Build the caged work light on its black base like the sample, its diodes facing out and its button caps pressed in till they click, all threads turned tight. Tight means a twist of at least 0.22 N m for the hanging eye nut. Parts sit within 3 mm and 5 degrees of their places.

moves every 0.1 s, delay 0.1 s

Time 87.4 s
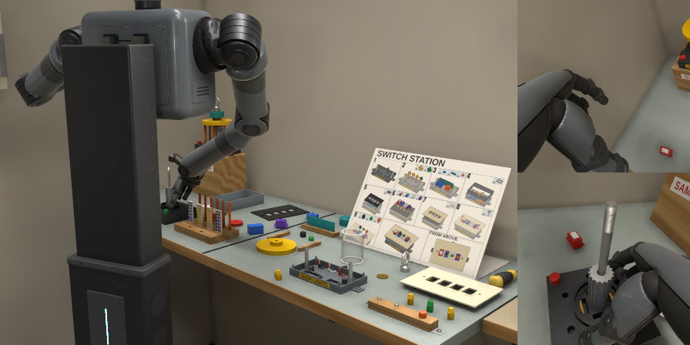C512 R425631733453588490491506599053t517499624i528594625m506544575r487540566e497549647 L396536754500600500524500403052t517500623i528407625m506456575r487460566e338532681

R503471502 L506506494500498499500t500491500i499509500e497497498
R505466502 L512514487500495498500t500487500i499512500e494496496
R509466501500498500500e527482508 L519524478500492496500t500488500i499512500e498505494
R514469498500495499500 L524531471500490494500t500489500i499512500e503515493
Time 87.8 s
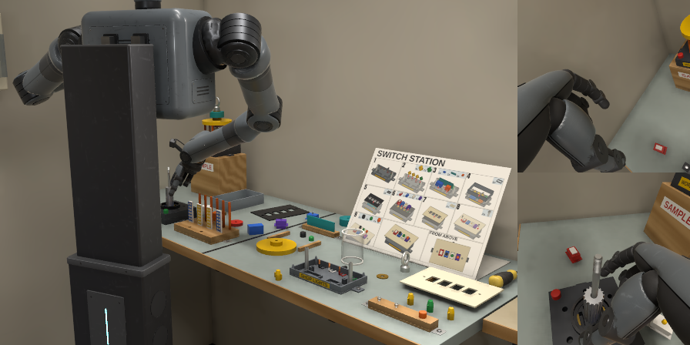C512 R428617734453588490490506599053t517499624i528594625m506544575r487540566e507544649 L401542748504600500531499405035t517489624i527419625m506456575r487460566e337532679

R525473492500491498500 L526534469500489494500t500491500i499512500e507520492
R536476485500486496500 L527535469500489494500t500492500i500505500e509521492
R543476481501484496500 L528535469501489494500t500493500i500505500e511522492
R544475480501483496500 L528536469501490494500t500501500i500504500e512522492
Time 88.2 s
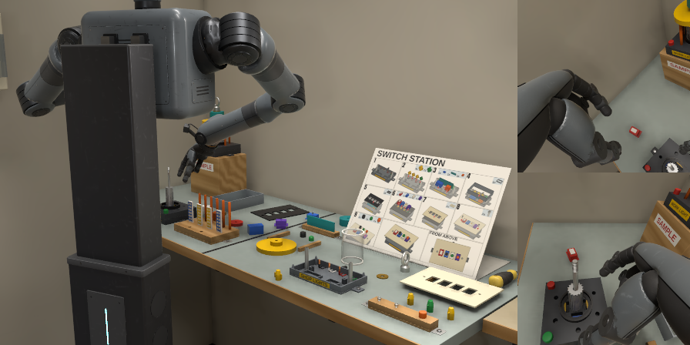C512 R442606729460590483472505596053t517499624i528594625m506544575r487540566e525530650 L413557735513599503546497411020t517479624i526429625m506456575r487460566e340541676

R544474480501482495500e535454496 L527536469501490494500t500497499i499510498m500500498r500500498e514524490
R544474480501482495500e531457491 L525536469502489494500t500498500i500501500m500500501r500500501e518528486
R544476479502482496500e528464487 L525537469502489494500t500496499i500502499m500501500r500500501
R544475479502482496500 L525538469502490495500t500500501i500496501m500500501
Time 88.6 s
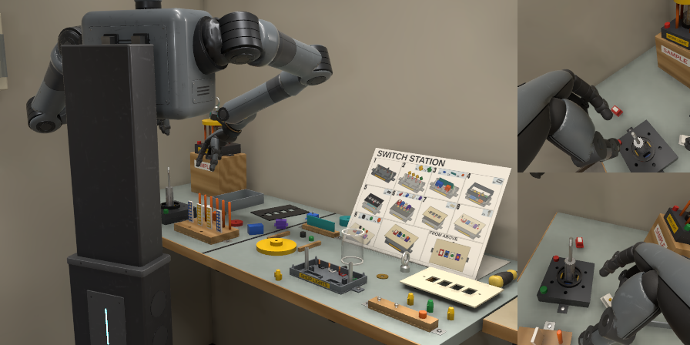C512 R462595720472593478449505586053t517499624i528594625m506544575r487540566e540512646 L425574721521597509560494420015t517476623i525434624m506456575r487460567e348552670

R544474479502482496500 L526538470502490495500t500499500i500501500
R544476478502483497500 L526538470502490494500t500495499i499505499m500500498r500500498
R544480476502484497500 L525538470503490495500t500499500i500499500m500499500r500501500
R544483472502486498500 L525538470503490495500m500500501r500501500e520518483
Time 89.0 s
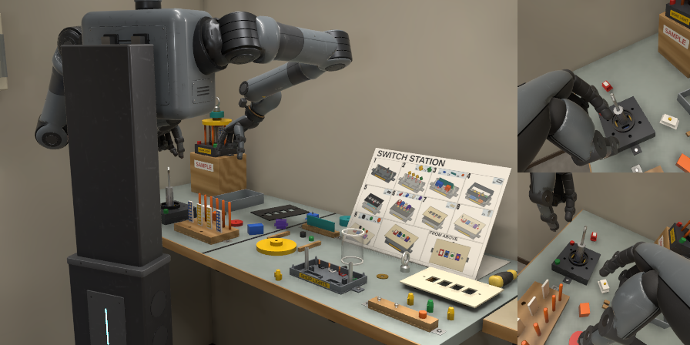C512 R482584710483596477429505571053t517499624i528594625m506544575r487540566e551505634 L437590708526595517571493430011t517473623i525436624m506456574r487460566e356562663

R543488469501488499500 L525539470503490495500m500500501r500500501e521517481
R543493466500490499500 L523538472503490495500e524519468
R542497463499493500500 L520534475503492496500e524519459
R540500461499495500500 L517528479502493497500e521514460
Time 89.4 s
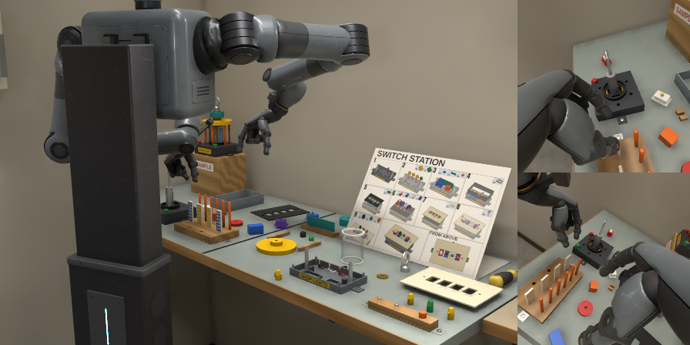C512 R500580695488596476420505560053t517499624i528594625m506544575r487540566e558501618 L448607696530592525579491440015t517475624i525432625m506456575r487460567e367570650

R539503460499495500500 L512519484502495498500e516508471
R538503461499495501500 L507512490501497499500e510504482
R538504461498496501500 L503506496500499499500e504502491
R538504461498496500500
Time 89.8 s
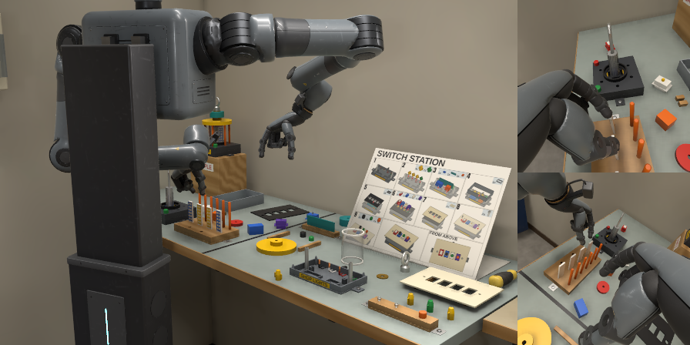C512 R517581678489596475416504554053t517499624i528594625m506544575r487540566e562497601 L452613691531591529582490444015t517475624i525432625m506456575r487460567e372572641

R538503461498496500500 L499500501
R539503460498496501500
R539503460499496501500
R538503460499496500500e497488479
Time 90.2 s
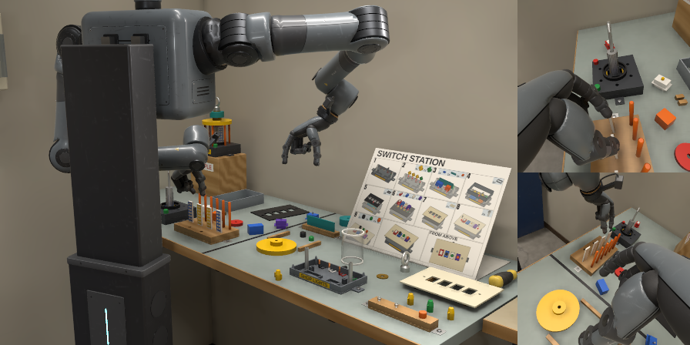C512 R535583660490596473413504549053t517499624i528594625m506544575r487540566e562493588 L452613692531591528582489444015t517475624i525432625m506456575r487460567e372572641

R537503461498496500500
R536503462499496500500
R532503466499496500500
R527502472499497500500
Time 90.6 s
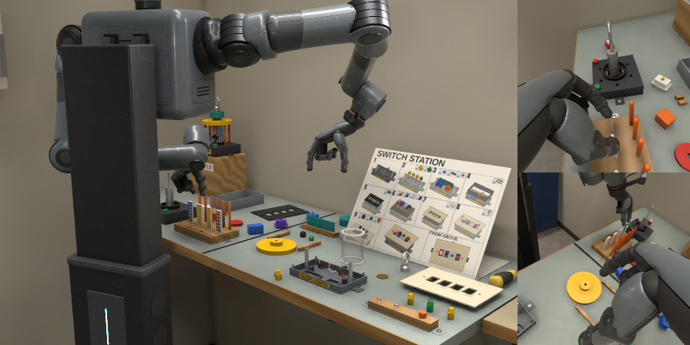C512 R550584644491595471410505544053t517499624i528594625m506544575r487540566e560489580 L452613692531591528582489444015t517475624i525432625m506456575r487460567e372572641

R519501480499498500500
R512500488
R506500495499499500500
R501500499
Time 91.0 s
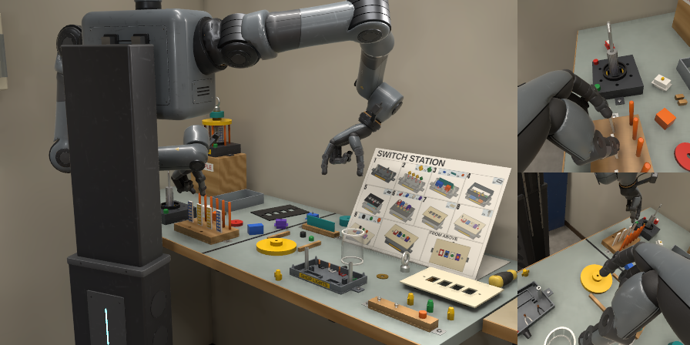C512 R557584637491595471409505542053t517499624i528594625m506544575r487540566e560488578 L452613692531591528582489444015t517475624i525432625m506456575r487460567e372572641

hold
hold
L501508498500501500500e502500492
L502516496500502500500e503501486
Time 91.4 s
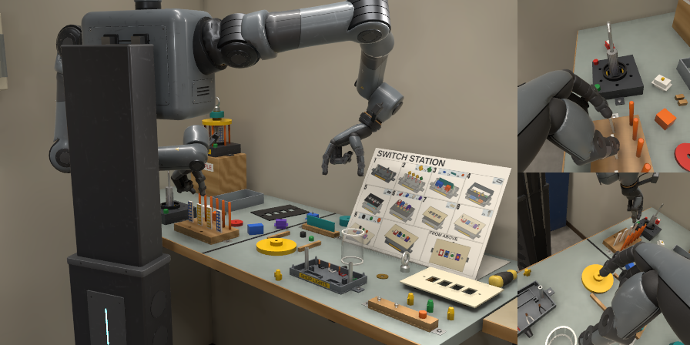C512 R557584638492595470409505541053t517499624i528594625m506544575r487540566e560488578 L452614692531591528582489444015t517475624i525432625m506456575r487460567e372572639

L502518496e502501490
L502516497501501500500
L501514499
L500511500t500496500i500502500
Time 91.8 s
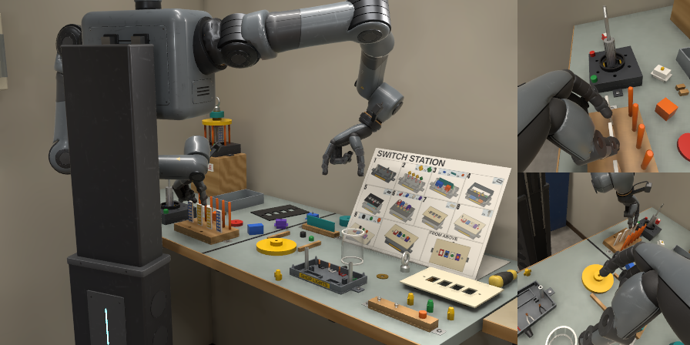C512 R557584638492595470409505541053t517499624i528594625m506544575r487540566e560488578 L453621690531591528581490442015t517475624i525432625m506456575r487460567e373573637

L499506500t500494500i500504500
hold
Lt500495500i500504500
L500500500t500499500i500501500
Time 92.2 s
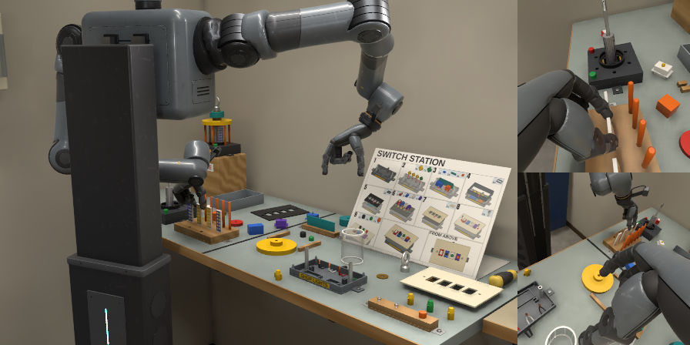C512 R557584638492595470409505541053t517499624i528594625m506544575r487540566e560488578 L452623690532591528581490442008t517470624i525435625m506456575r487460567e373573637

Lt501495499i500505499m500500499r500500499
Lt501490497i499510497m500500497r500500497
Lt501488496i499512496
L500498500m500500497r500500497
L500489500t502488497i499513496m500500497r500500497
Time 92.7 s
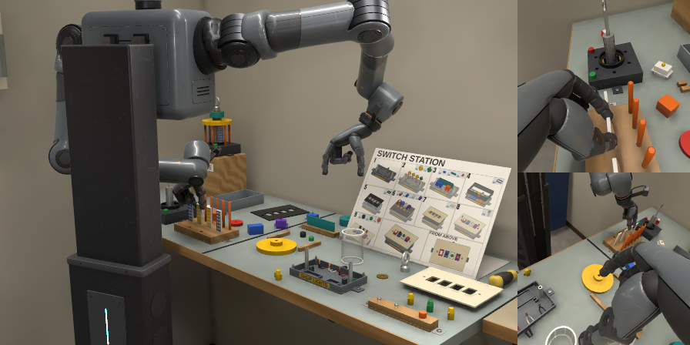C512 R557584638492595470409505541053t517499624i528594625m506544575r487540566e560488578 L453623690531591528581490442006t516469623i525437625m506456572r487460564e373573637

L500480500500501500500m500500497r500500497e500500493
L499475500500506500500m500500497r500500497e495499490
L499472501500513500500e487497497
L499465502500522500500t503487496i499512496m500500497r500500497e476494509
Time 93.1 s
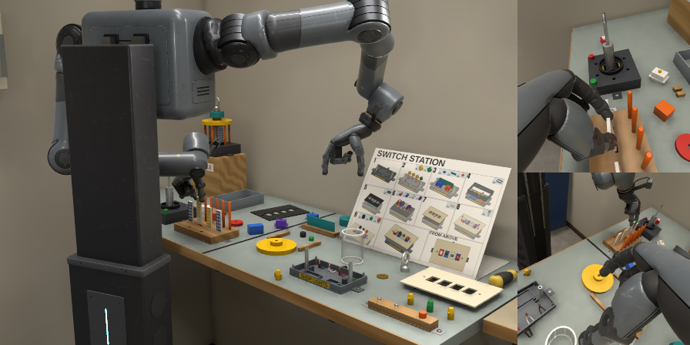C512 R557585638491595470409505541053t517499624i528594625m506544575r487540566e560488578 L453614690533591526577490437006t515469623i525437625m506456569r487460561e370572634

L499458503500528500500e468490519
L499456503500531499500e467487523
L500458504500532499500t504487497m500500497r500499499e467485525
L498465508500533500500e466480528
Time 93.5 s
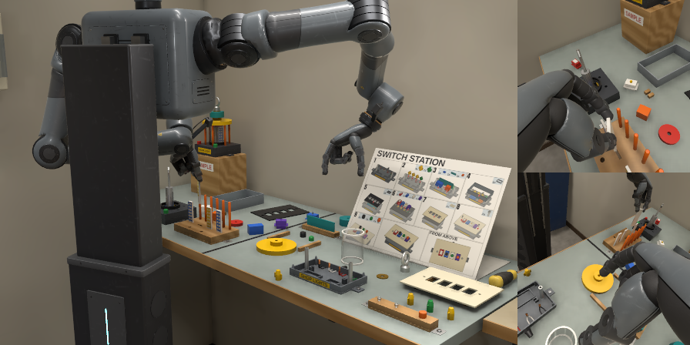C512 R556585638492595470409505541053t517499624i528594625m506544575r487540566e560488578 L452596691541591509544489411006t515469623i525437625m506456566r487460558e356567644

L496473514500534500500e464473531
L494484520500535500500m500499499r500499499e462466532
L493493525500535500500e462460533
L491498529500535500500e468454535
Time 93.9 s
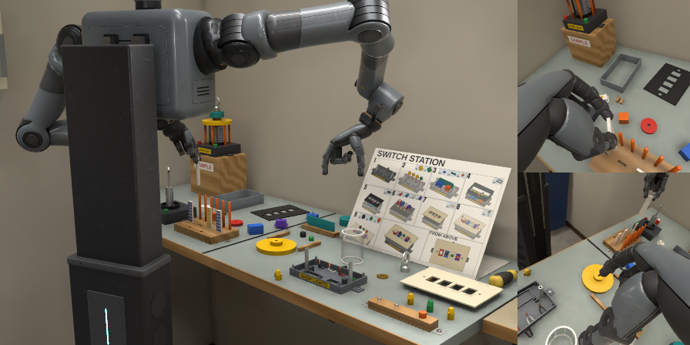C512 R557584637491595470409505541053t517499624i528594625m506544575r487540566e560488578 L450586696540591487493489401006t516469624i525437625m506455563r487458557e340553658

L491500530500536499500e475450537
L491503529500536499500
L492505529500535500500
L492507530499535500500
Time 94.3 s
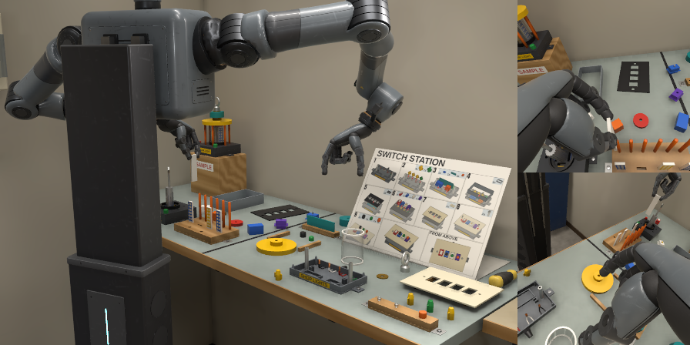C512 R556584638492595470409505541053t517499624i528594625m506544575r487540566e560488578 L446587708527591469442489419007t516469624i525437625m506455563r487458557e333531675

L491509531499535500500e514473535
L491512531500534500500e522493529
L492514528500535500500
L493517525500536500500
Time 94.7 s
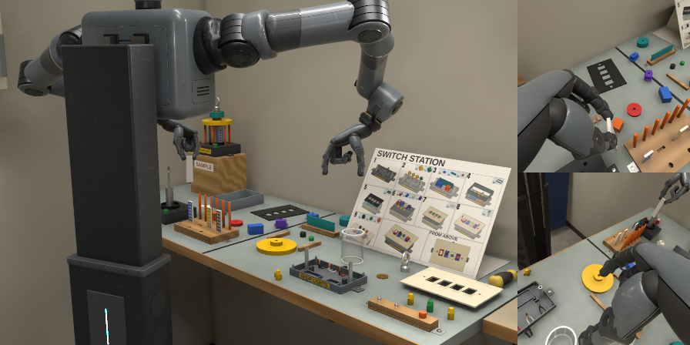C512 R557585638492595470409505541053t517499624i528594625m506544575r487540566e560488578 L441592721507591459409489459007t516469624i525437625m506455563r487458557e342526689

L494519524500536499500
L494521522500536500500
L493522522500535500500
L493520520500532500500
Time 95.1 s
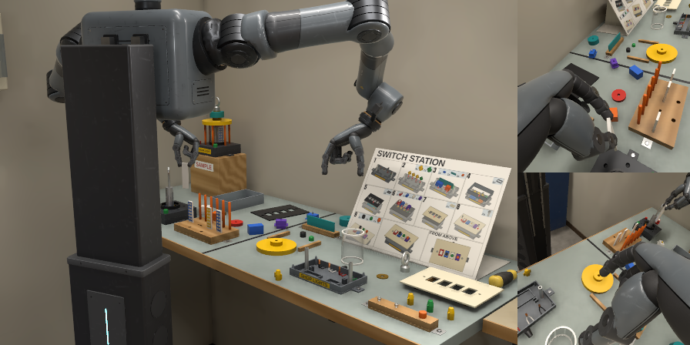C512 R556584638492595470409505541053t517499624i528594625m506544575r487540566e560488578 L437600732485591460401489512007t516469624i525437625m506455563r487458557e362533698

L493518517500528500500
L492515511501523500500
L490513505501517501500
L488509499501511501500
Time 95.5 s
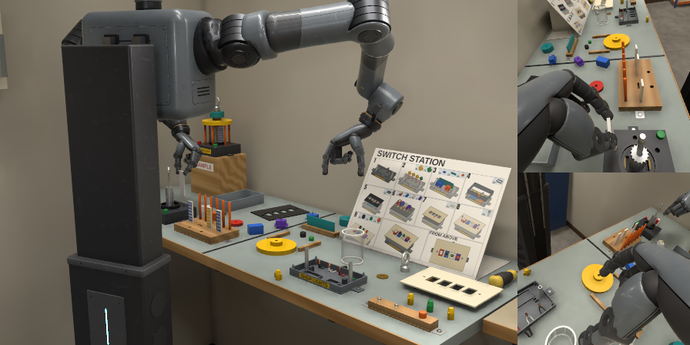C512 R557585638492595470409505541053t517499624i528594625m506544575r487540566e560488578 L434607738472591468414490549007t516469624i525437625m506455563r487458557e378534703

L489506496501506500500
L493504497
L498501499
hold
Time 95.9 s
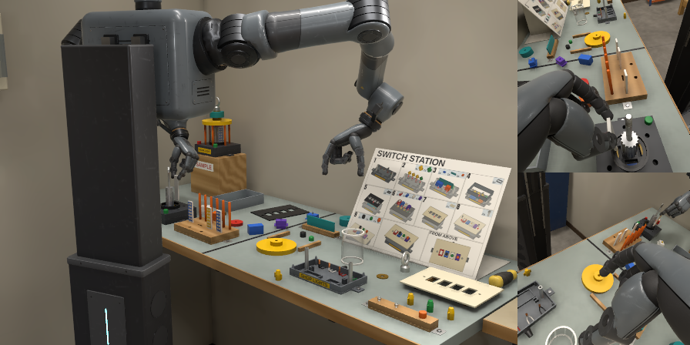C512 R556584638492595470409505541053t517499624i528594625m506544575r487540566e560488578 L430609737469591472418489556007t516469624i525437625m506455563r487458557e377535702

hold
L496505501500498501500
L493510501501496501500
L494511500501497501500
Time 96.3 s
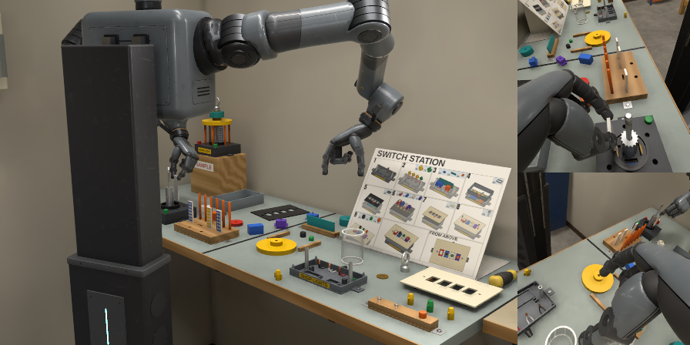C512 R557585638491595470409505541053t517499624i528594625m506544575r487540566e560488578 L429611738469590471417489554007t516469624i525437625m506455563r487458557e376535702

L496509500
L499507500
L501505500
L501504500
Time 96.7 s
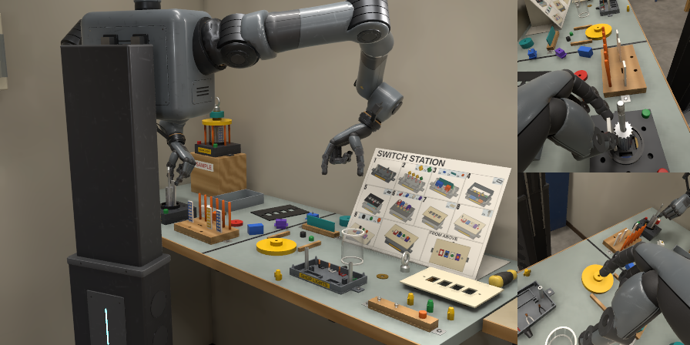C512 R556584638492595470409505541053t517499624i528594625m506544575r487540566e560488578 L428615738469590471416488553007t516469624i525437625m506455563r487458557e377536701

L500504500
hold
hold
hold
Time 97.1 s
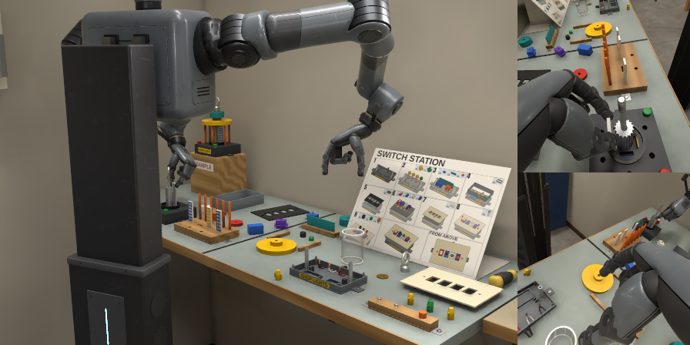C512 R557584638492595470409505541053t517499624i528594625m506544575r487540566e560488578 L428616738469591471416488553007t516469624i525437625m506455563r487458557e378537701

L500503500
L500506500
L501507500t505487496r500499500
L500506500t503490497i499509497
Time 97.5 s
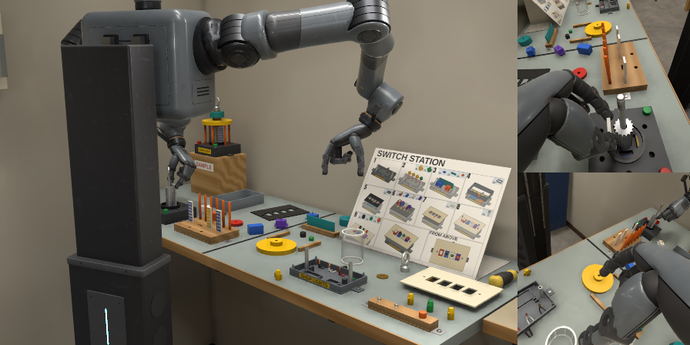C512 R557584638492595470409505541053t517499624i528594625m506544575r487540566e560488578 L428618738469590471416488553007t516469624i525437625m506455563r487458557e379538701

L500504500t501497499i500503499r500500499
Lt499500500i500499500r500501500
Lt499501500i500499500
Lt500502500i500499500
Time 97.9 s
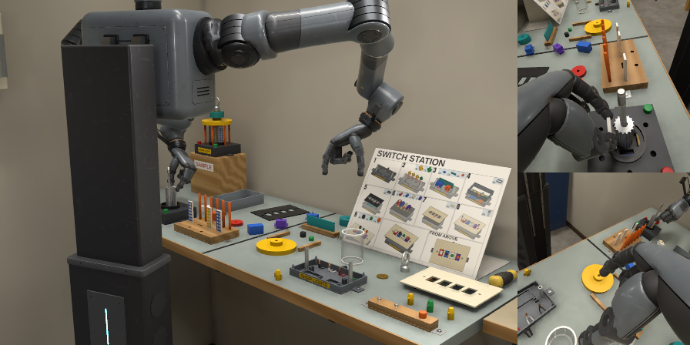C512 R557584638492595470409505541053t517499624i528594625m506544575r487540566e560488578 L428619738469591471416488553009t516471624i525435625m506455563r487458557e380538701

Lt500503500i500498500
Lt500504500i500497500
Lm500500501r500500501
Li500499500m500501505r500501505
Lt501501500m500500506r500501507
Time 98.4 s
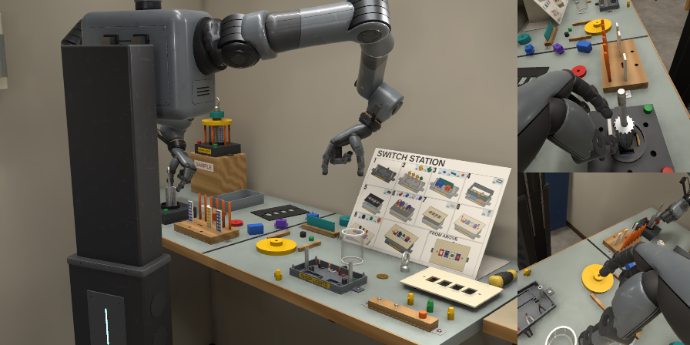C512 R557584638492595470409505541053t517499624i528594625m506544575r487540566e560488578 L428619738469591471416488553015t516474624i525432625m506455564r487458557e380538701

L499498499m500500506r500502506
L499489500m500500506r500500505
L500477500501499499500m500501505r500500503e481490502
L500463500504499495500m500501504r500500502e466484501
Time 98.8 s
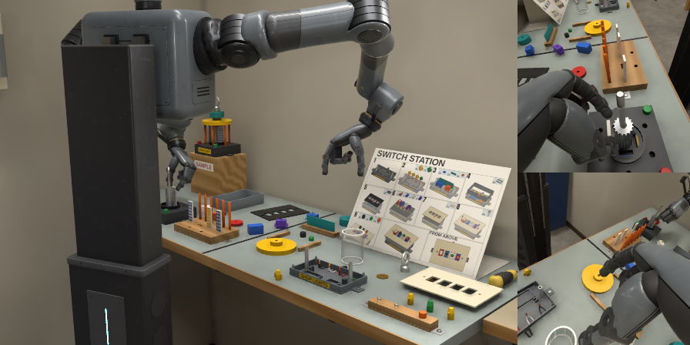C512 R557585638492595470409505541053t517499624i528594625m506544575r487540566e560488578 L428616738469591472416488553015t517475624i525432625m506456572r487460565e376536701

L499454499507499492500m500500502r500500501
L501457494509498491500r500500501
L505466486509498491500
L513480475510498489500
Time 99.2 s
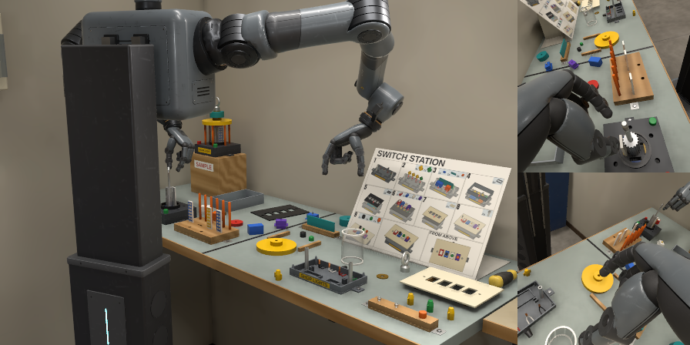C512 R556584638492595470409505541053t517499624i528594625m506544575r487540566e560488578 L429598736480596482414491549014t517475624i525432625m506456575r487460566e357529698

L520492465512499487500
L523498459512499486500
L524499458512499486500
L524502457513500486500
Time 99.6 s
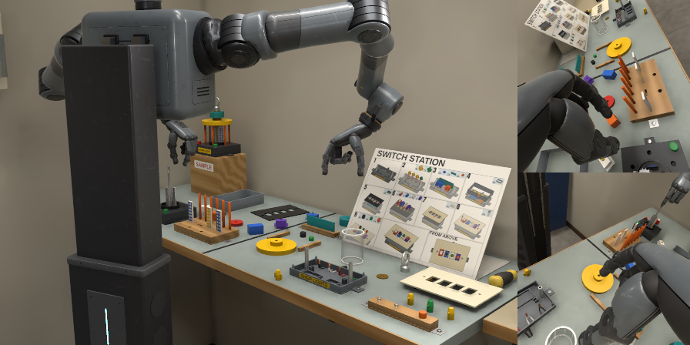C512 R557585638491595470409505541053t517499624i528594625m506544575r487540566e560488578 L438595721499600500412499547014t517475624i525432625m506456575r487460567e344529689

L524504457513501486500
L524508457513501486500
L524511459513501486500
L524515459514501486500
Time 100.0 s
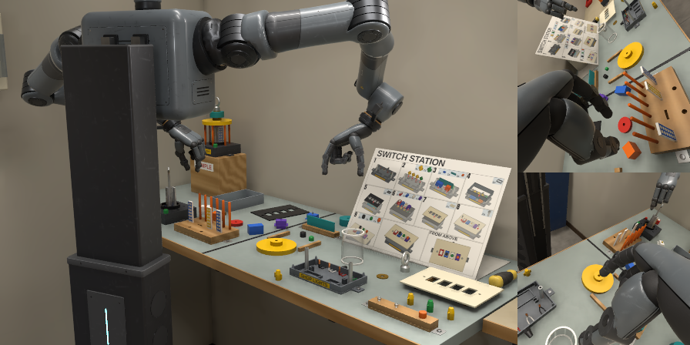C512 R556584638492595470409505541053t517499624i528594625m506544575r487540566e560488578 L450597703520596519413508549014t517475624i525432625m506456575r487460567e338535679

L524519459514502486500
L523521459514502486500
L522522460514502487500
L520520464513503489500
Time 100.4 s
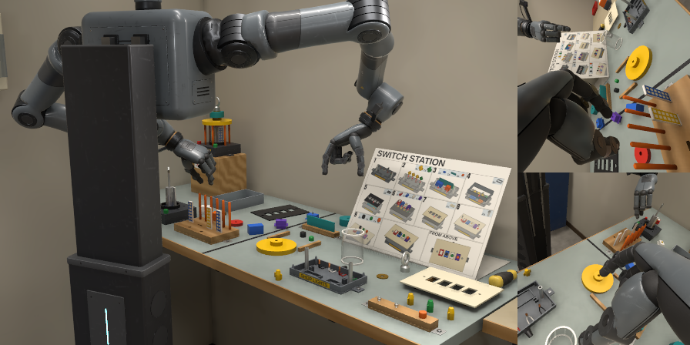C512 R556584638492595470409505541053t517499624i528594625m506544575r487540566e560488578 L462605686540584537417516553014t517475624i525432625m506456575r487460567e340551660

L517518469511502491500
L512514478508502493500
L508508486505501496500
L503504494503500498500
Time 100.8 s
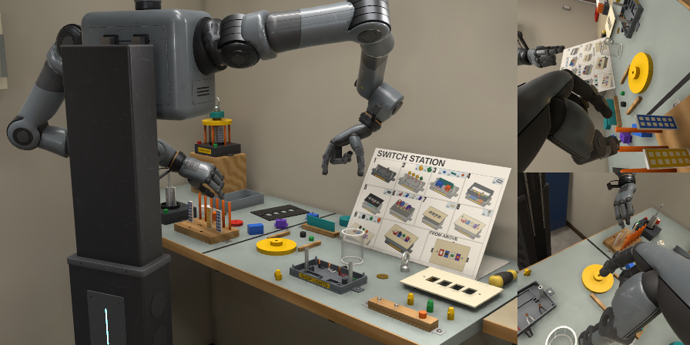C512 R557584637492595470409505541053t517499624i528594625m506544575r487540566e560488578 L469611674551572547421518559014t517475624i525432625m506456575r487460567e343559646

hold
hold
hold
hold
L500509501500501500500
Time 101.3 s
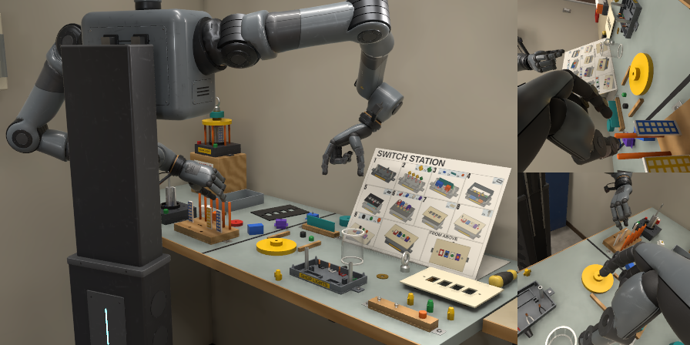C512 R556584638492595470409505541053t517499624i528594625m506544575r487540566e560488578 L469612673552571548421518559014t517475624i525432625m506456575r487460567e343559645

L500516501500502500500
L500518501
L500517501
L500514500
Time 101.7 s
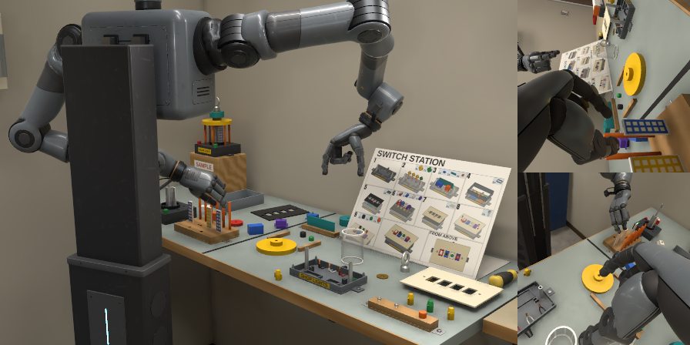C512 R557584638492595470409505541053t517499624i528594625m506544575r487540566e560488578 L469618673553571547422518560014t517475624i525432625m506456575r487460567e345560648

L500511499t500497500i500502500
L500506499t500495500i500505500
Lt500495500
Lt500495500i500505500
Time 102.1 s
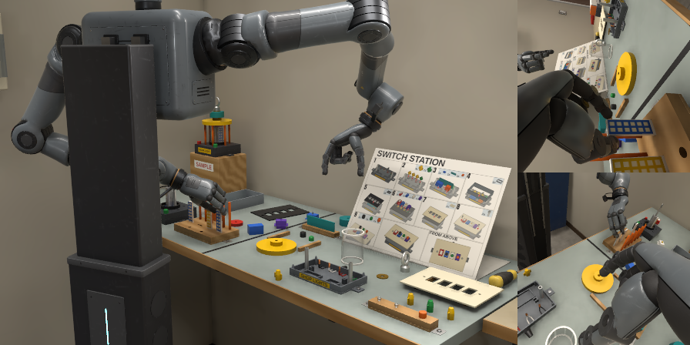C512 R557584638492595470409505541053t517499624i528594625m506544575r487540566e560488578 L469622673553571547422518560010t517472624i525435625m506456575r487460567e346560648

Lt500498499i500502499
Lt501494498i500507498m500500499r500500499
Lt501489496i499511496m500500497r500500497
Lt501487496i499512496
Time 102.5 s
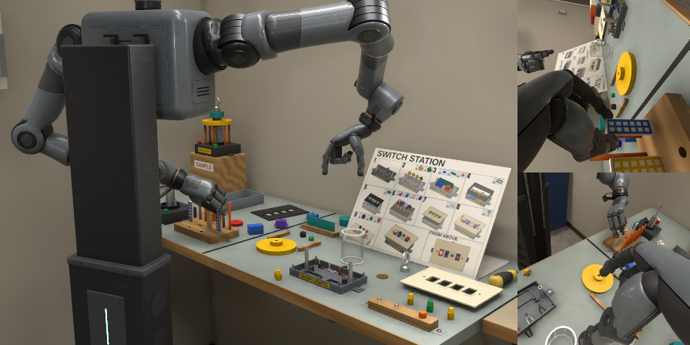C512 R557584638492595470409505541053t517499624i528594625m506544575r487540566e560488578 L469622673553571547422518560008t517470623i525437625m506456574r487460566e346560648

Li499512496m500500497r500500497
Lm500500497r500500497e500497509
Lt503489497m500500497r500500497
L500500501500501500500m500500497r500500497e500496515
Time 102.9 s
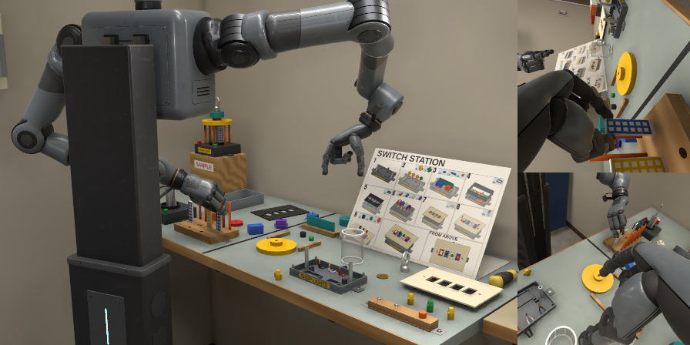C512 R557584637492595470409505541053t517499624i528594625m506544575r487540566e560488578 L469622673553571547422518560006t516469623i525437624m506456570r487460562e345559650

Le500495517
L500500500m500500497r500499497e501496513
Le501497510
hold
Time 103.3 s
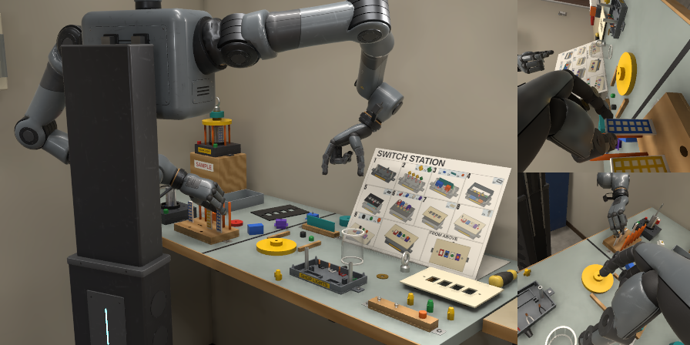C512 R557584638492595470409505541053t517499624i528594625m506544575r487540566e560488578 L469622673553571547422517561007t516469623i525437624m506456567r487459559e346558656

Lm500500497r500499498e501498507
hold
L500498500e501498507
L501489500
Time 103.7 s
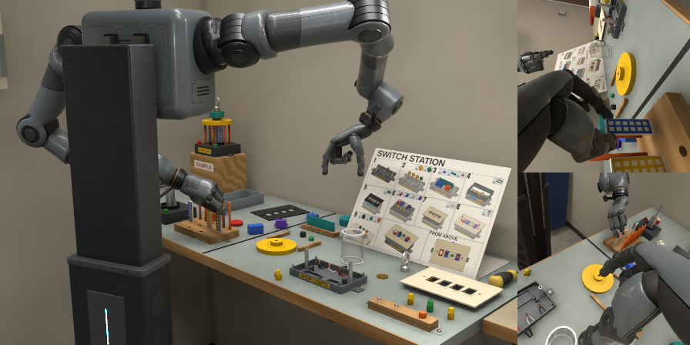C512 R557584638492595470409505541053t517499624i528594625m506544575r487540566e560488578 L469622673553571547422517561007t516469623i525437624m506456564r487458557e346557659

L499483500500499500500
L493483502500496500500
L486487504500491500500
L476490508500484500500
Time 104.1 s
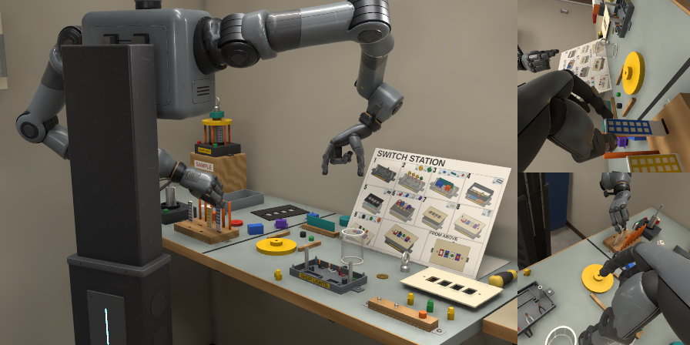C512 R557585638491595470409505541053t517499624i528594625m506544575r487540566e560488578 L467616674550571549420517557007t516469623i525437624m506456563r487458556e342554658

L468492513500478500500
L465494516501475500500
L465495519501473500500
L468495522501473501500
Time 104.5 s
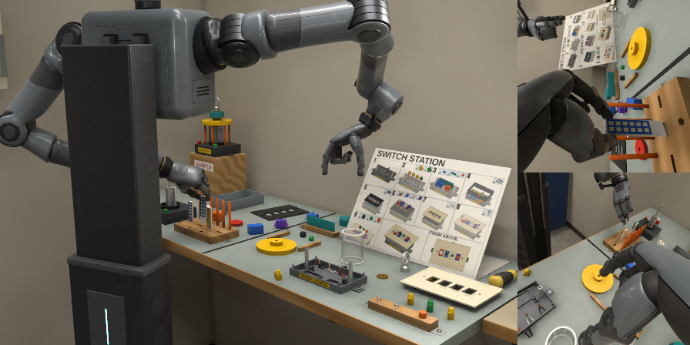C512 R556584638492595470409505541053t517499624i528594625m506544575r487540566e560488578 L454612680532571563406518528007t516469623i525437624m506456563r487458556e337554628

L471496525501473501500
L474496527500473501500
L476497529500472501500e534507457
L480496531501472500500e540510468
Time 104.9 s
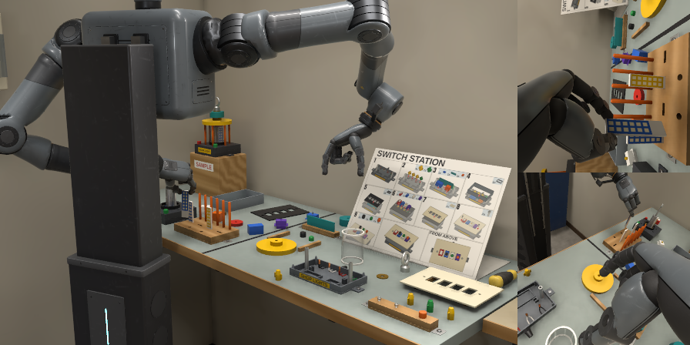C512 R557584638492595470409505541053t517499624i528594625m506544575r487540566e560488578 L441610692505571570402517489007t516469623i525437624m506456563r487458556e348556605

L483497533501473500500e545513477
L487497536500473501500e544517492
L491497538500473501500e535521512
L495497541500473500500e526523531
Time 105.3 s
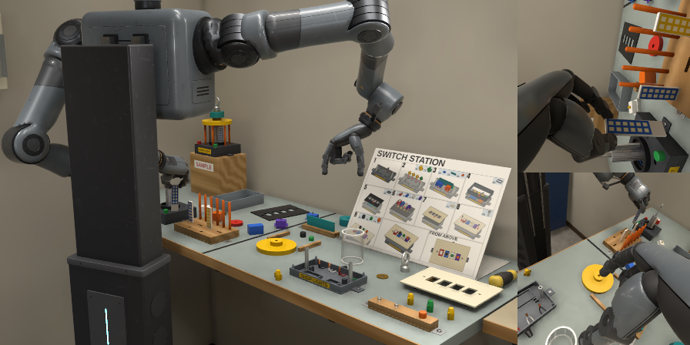C512 R557584637492595470409505541053t517499624i528594625m506544575r487540566e560488578 L433608707476571566415517451007t516469623i525437624m506456563r487458556e365563602

L497498543500475500500e521523544
L496499540501479500500e515519546
L494500534501484500500e508513542
L493501523500491500500e500506530
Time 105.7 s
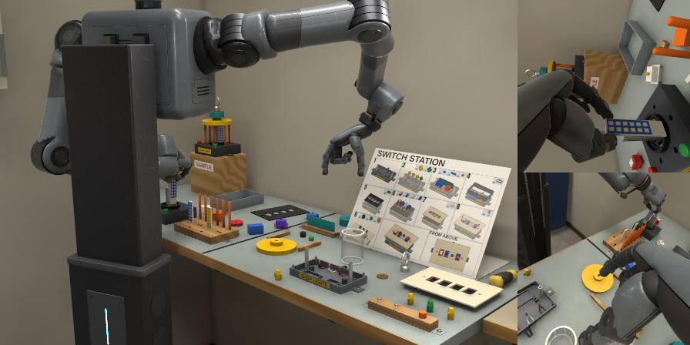C512 R557585638492595470409505541053t517499624i528594625m506544575r487540566e560488578 L430608724455570555437518425007t516469623i525437624m506456563r487458556e371571621

L493501514e496502517
L496501506e496500507
Le499500502
hold
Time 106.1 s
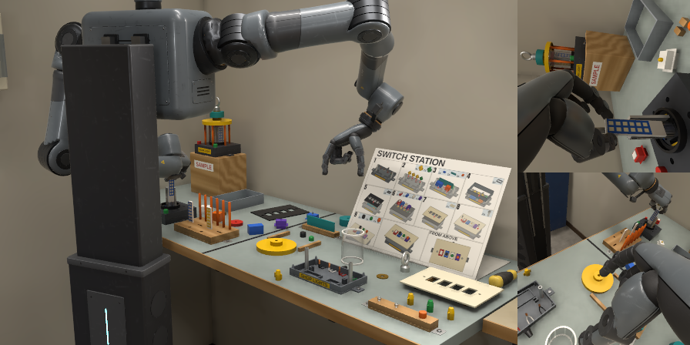C512 R556584638492595470409505541053t517499624i528594625m506544575r487540566e560488578 L428608729452571552440517422007t516469623i525437624m506456563r487458556e370571626

hold
L501505498503500499500
L503511496506500499500
L502512496
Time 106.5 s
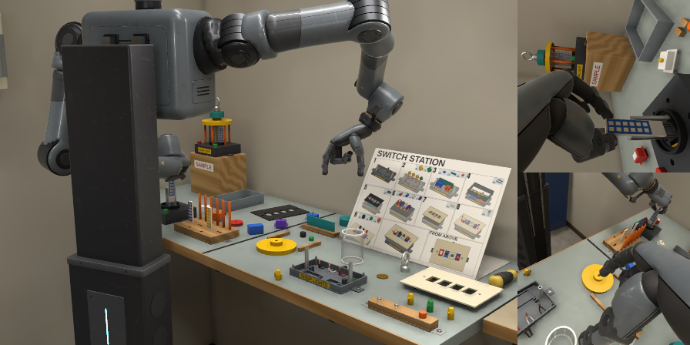C512 R557585638492595470409505541053t517499624i528594625m506544575r487540566e560488578 L428610729452569554441520422007t516469623i525437624m506456563r487458556e370571625

L501510497502500500500
L501507499
L501505500
L500504500
